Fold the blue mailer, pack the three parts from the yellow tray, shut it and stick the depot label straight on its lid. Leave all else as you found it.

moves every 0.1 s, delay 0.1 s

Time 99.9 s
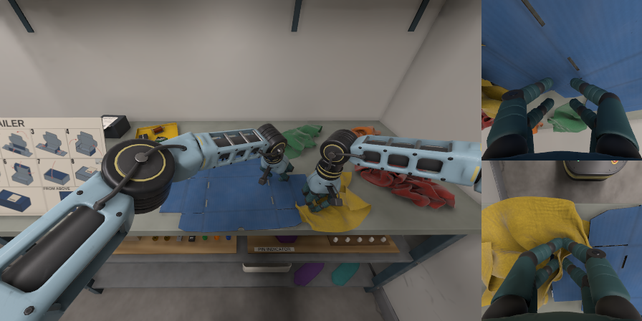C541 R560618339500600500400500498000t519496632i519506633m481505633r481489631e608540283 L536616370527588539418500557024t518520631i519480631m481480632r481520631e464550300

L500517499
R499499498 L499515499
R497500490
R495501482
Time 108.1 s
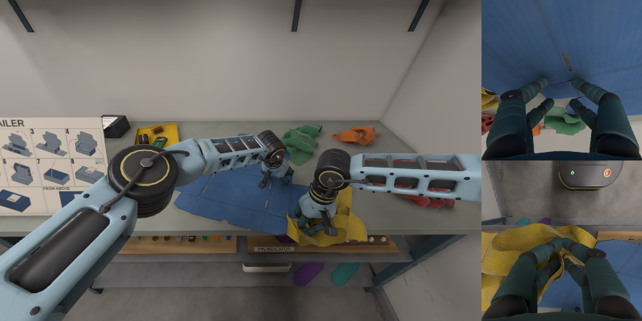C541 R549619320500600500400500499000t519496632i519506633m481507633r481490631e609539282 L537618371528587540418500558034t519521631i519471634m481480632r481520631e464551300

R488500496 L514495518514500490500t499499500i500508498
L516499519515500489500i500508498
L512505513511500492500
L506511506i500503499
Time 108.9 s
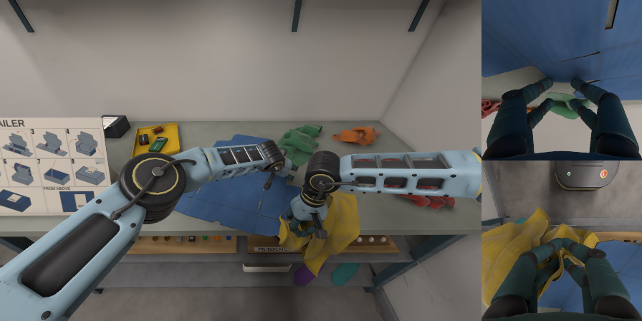C541 R545620320500600500400500499000t519496632i519506633m481506633r481490631e608539284 L543619379539574555418500558024t518521631i519480631m481480632r481520631e466556300

R496501487 Lt501499500
R497501485
R497500484
R497500483
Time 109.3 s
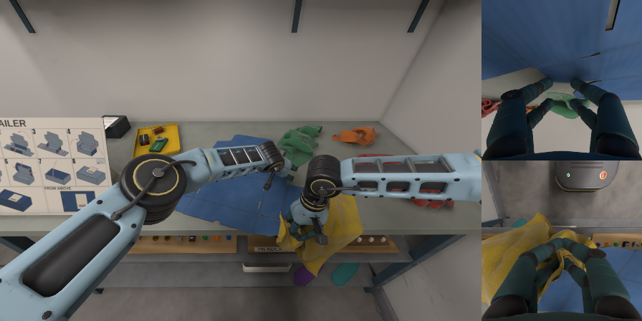C540 R544620316500600501400500499000t519496632i519506633m481507633r481489631e609539283 L543619379539574554418501558025t518520631i519479631m481480632r481520631e466556300

R497500482
R498500482 Li500502501
R498500483 Lt501502501i500503501
R498500484
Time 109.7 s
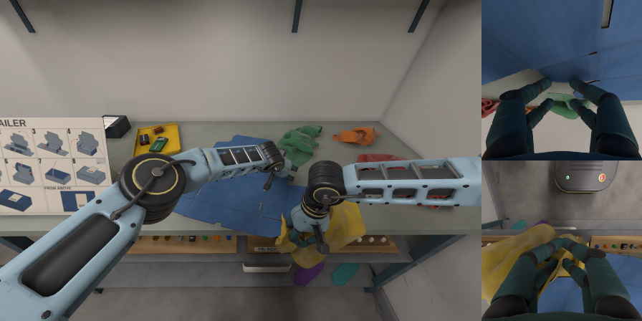C540 R544620312500600501400500499000t519496632i519506633m481506633r481488632e610539282 L543619378539575554418501558023t518517630i519478631m481480632r481520631e466556300

R498500487 Lt501504501i500503501
Lt501505501
hold
Lt501506502
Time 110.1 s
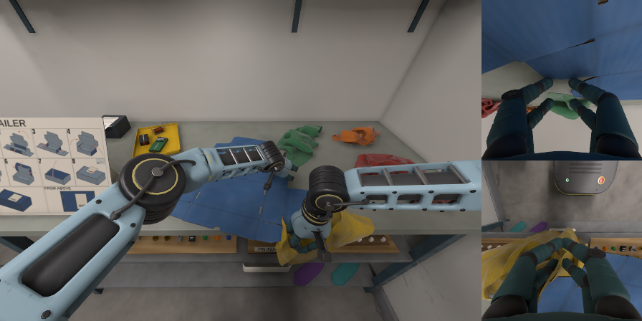C540 R543620309500600501400500499000t519496632i519506633m481506633r481488632e610539282 L543619378539575554418501558021t519517630i519480631m481480632r481520631e466556300

hold
Lt501506502
Lt501507502
Lt501507503
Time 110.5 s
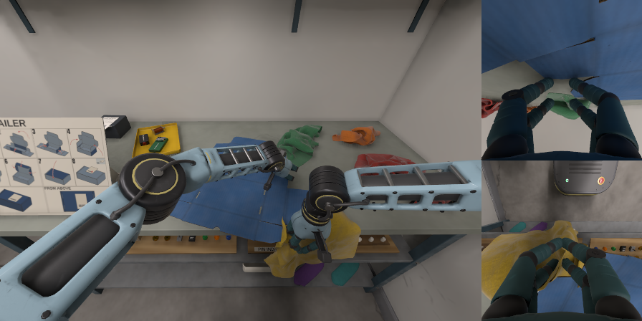C540 R543620309499600501400500499000t519496632i519506633m481506633r481488632e610539282 L543619378539575554418501558021t519518630i519481631m481480632r481520631e466556300

Lt501508503i500501501
hold
Lt501509503
Li500500501
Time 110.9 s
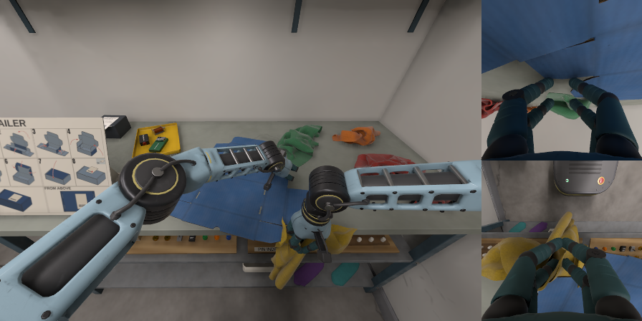C540 R543620309499600501400499499000t519496632i519506633m481506633r481488632e610539282 L543619378539575554418501558021t519518631i519481631m481480632r481520631e466556300

Lt500510502
Lt500510502
Lt500510502
Lt501509502
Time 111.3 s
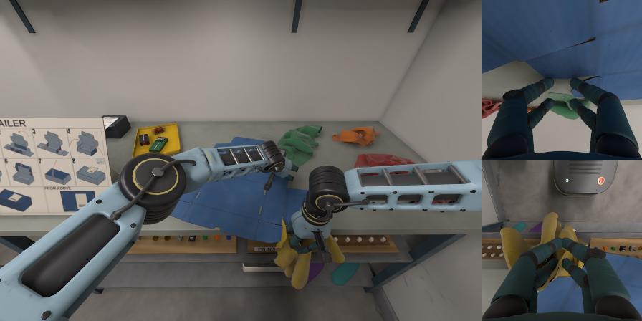C540 R543620309499600501400500499000t519496632i519506633m481506633r481488632e610539282 L543619378539575554418501558027t519523632i519481631m481480632r481520631e466556301

Lt500497499
Lt500493499i500500502
Lt500492499
Lt500496499
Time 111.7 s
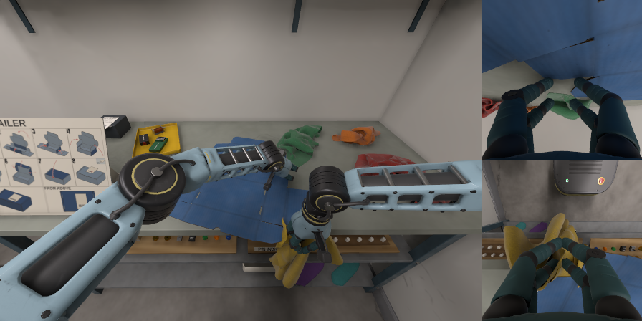C540 R543620309500600501400500499000t519496632i519506633m481506633r481488632e610539282 L543619378540575553419502558026t519522632i519480631m481480632r481520631e466556300

hold
hold
hold
hold
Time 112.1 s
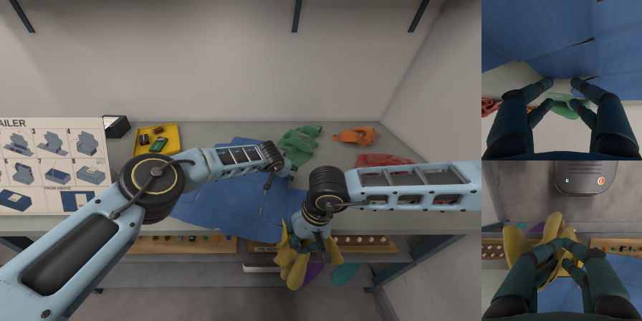C540 R543620309500600501400500499000t519496632i519506633m481506633r481488632e610539282 L543619378540575553419502558024t519520631i519480631m481480632r481520631e466556301

hold
hold
hold
Lt500499500i500499502
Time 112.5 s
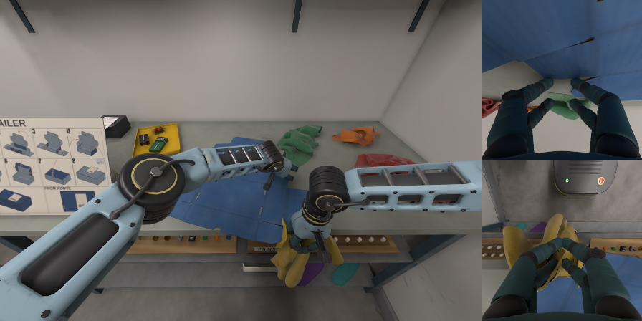C540 R543620309500600501400500499000t519496632i519506633m481506633r481488632e610539282 L543619378540575553419502558024t519521631i519480631m481480632r481520631e466556301

hold
hold
hold
hold
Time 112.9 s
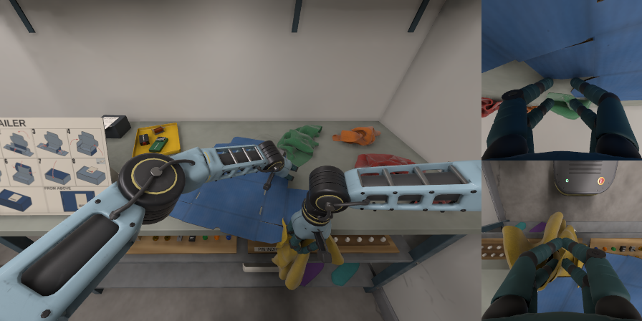C540 R543620309500600501400500499000t519496632i519506633m481506633r481488632e610539282 L543619378540575553419502558024t519520631i519480631m481480632r481520631e466556301

hold
hold
hold
hold
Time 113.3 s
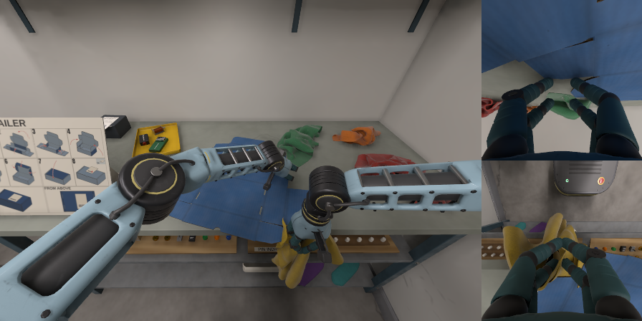C540 R543620309500600501400500499000t519496632i519506633m481506633r481488632e610539282 L543619378540575553419502558024t519520631i519480631m481480632r481520631e466556301

hold
Lt500499499
hold
hold
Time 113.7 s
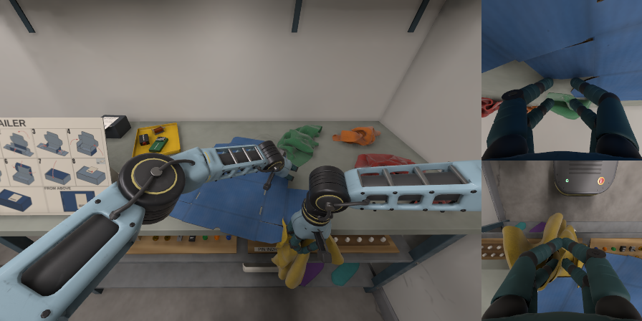C540 R543620309500600501400500499000t519496632i519506633m481506633r481488632e610539282 L543619378540575553419502558024t519520631i519480631m481480632r481520631e466556301

hold
Lt500499500
hold
hold
